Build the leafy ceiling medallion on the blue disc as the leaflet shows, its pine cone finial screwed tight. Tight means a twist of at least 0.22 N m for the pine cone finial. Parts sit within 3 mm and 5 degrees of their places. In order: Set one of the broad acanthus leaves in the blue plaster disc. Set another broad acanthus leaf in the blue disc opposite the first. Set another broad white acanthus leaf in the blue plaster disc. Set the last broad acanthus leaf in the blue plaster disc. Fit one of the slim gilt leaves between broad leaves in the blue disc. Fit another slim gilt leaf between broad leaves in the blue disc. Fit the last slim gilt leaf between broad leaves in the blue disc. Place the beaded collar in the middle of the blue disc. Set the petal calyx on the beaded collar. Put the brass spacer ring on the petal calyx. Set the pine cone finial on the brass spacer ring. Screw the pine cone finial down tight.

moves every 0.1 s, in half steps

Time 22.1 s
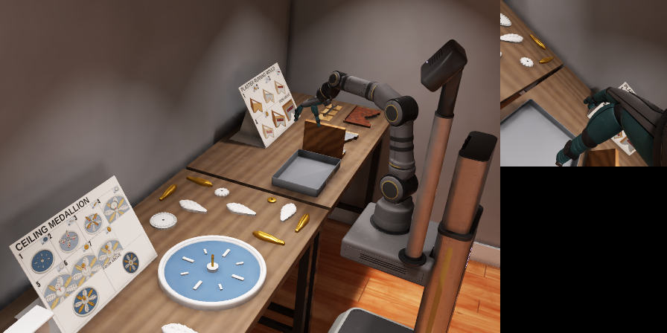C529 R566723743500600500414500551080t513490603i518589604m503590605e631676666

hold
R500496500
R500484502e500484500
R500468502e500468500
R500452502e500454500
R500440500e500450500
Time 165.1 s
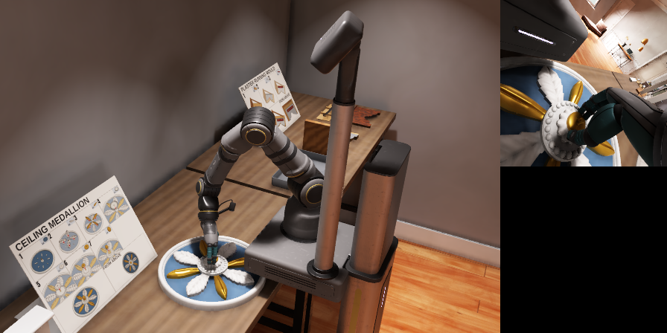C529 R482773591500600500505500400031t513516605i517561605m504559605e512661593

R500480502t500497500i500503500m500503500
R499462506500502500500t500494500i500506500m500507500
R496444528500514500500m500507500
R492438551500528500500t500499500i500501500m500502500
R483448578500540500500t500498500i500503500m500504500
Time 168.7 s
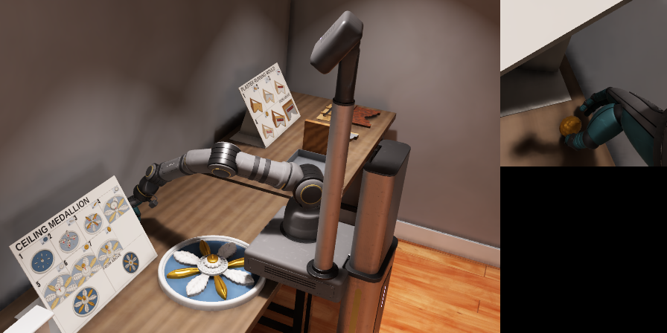C529 R408778638500600501400500495044t513511605i517568605m503567605e490692602

R500542502m500495500
R500530500t500505500i501495500m500495500
R502518500t500505500i501495500m500495500
Rt500505500i500494500m500495500
Rt500505500i500494500m500495500
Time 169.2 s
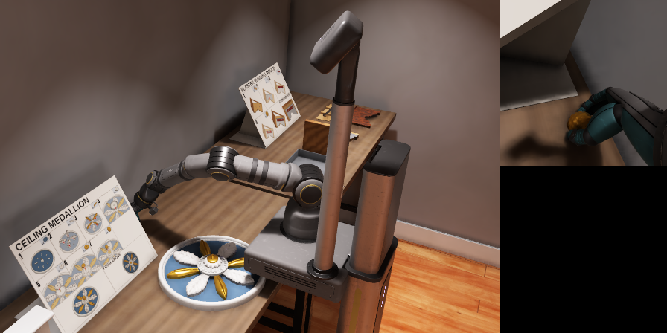C529 R408783638500600501400500495030t513518605i518560606m503560605e488696603

Rt500500499i500494500m500497500
Rt500504499i500497499m500499499
Rt500511497i500494498m500497498
Rt501517496i499493498m500497499
Rt501513497i499494498
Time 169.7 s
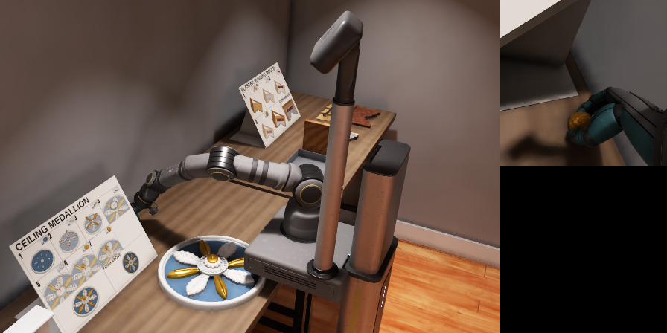C529 R408783638500600501400500495027t513519604i518558605m503559605e488696603

hold
Rt501511498m500496499
hold
R508488503500494500500
R516478503500488500500
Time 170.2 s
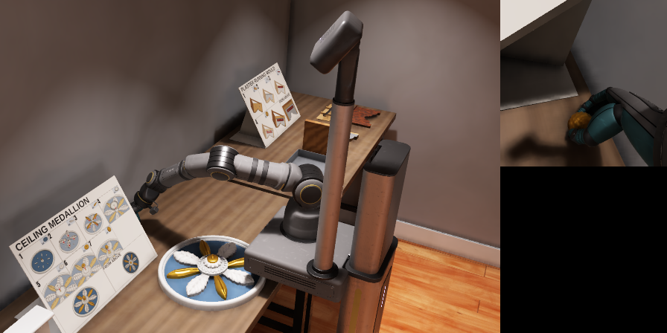C529 R408782638500600501400500494027t513519604i517558605m503560605e489696604

R538468502500476500500
R559466499498466500500
R573464498498458500500i500493499m501495499
R578464492498454500500t501513497i500492498m501495498
R579464487500454500500t501515496i500491498m501494498
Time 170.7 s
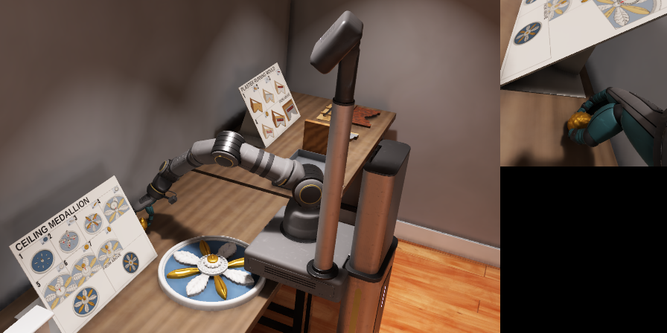C529 R421775637500600500406500467026t513519604i518558605m504559605e492685605

R580466481500454500500t501516496i500490498m500494498
R579468476500454498500i499491498
R576468470500454498500e524460490
R573468463498454498500
R570470457498454498500
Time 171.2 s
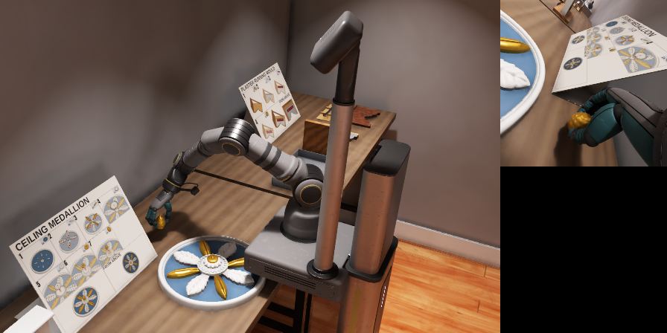C529 R438769631499600501422500437026t513520604i517557605m503559605e498675604

R565470452500454498500
R561470447500454500500
R556470444500454500500
R549472445498458498500
R538478453498466498500
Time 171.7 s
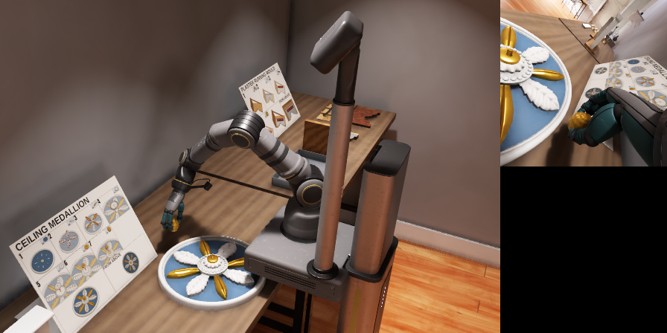C529 R450762619499600501447500415026t513520604i517557605m503559605e504667601

R526484468500476498500
R513490482500486500500
hold
hold
hold
B499500500
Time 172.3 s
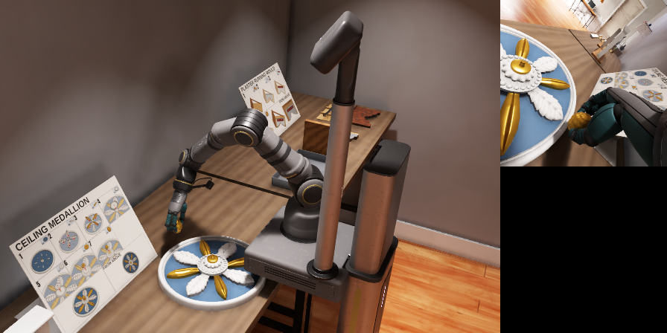C529 R452761616500600501454500411026t513520604i517557605m503559605e506665600

B491502500
B478505500
R505496497500500500500 B463508500
B451510500
B445512500
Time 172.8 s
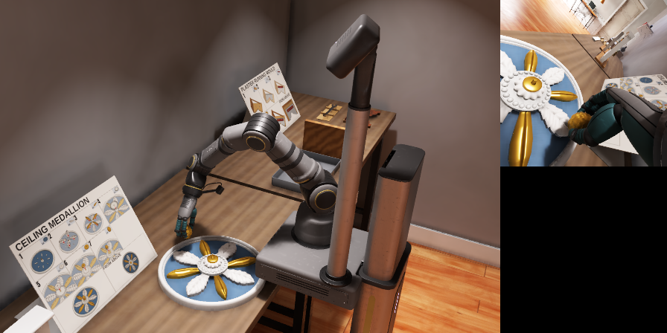C529 R463761607500600500454500411026t513520604i517557605m503559605e518665591

B445512501
B450511501
B460508500
B474505500
hold
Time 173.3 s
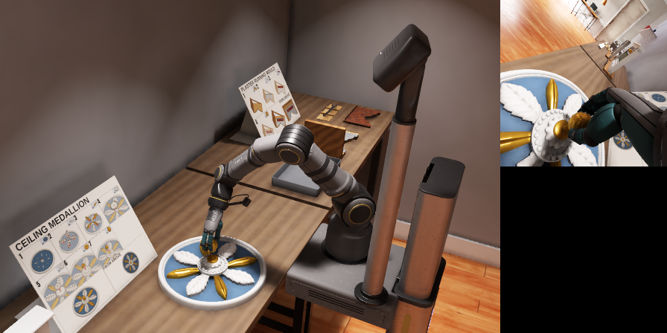C529 R482761591500600501455500411026t513520604i517557605m503559605e536665575

hold
R497504504 B500500500
R499514504504500503500
R501524504506500503500
R499524508506500503500
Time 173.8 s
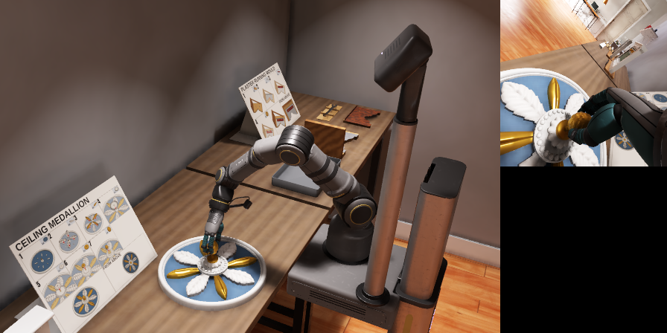C529 R482763591499600502455501411026t513520604i517557605m503559605e536666575

R497516506
R499510504
R502510502
R502512502
R502516502
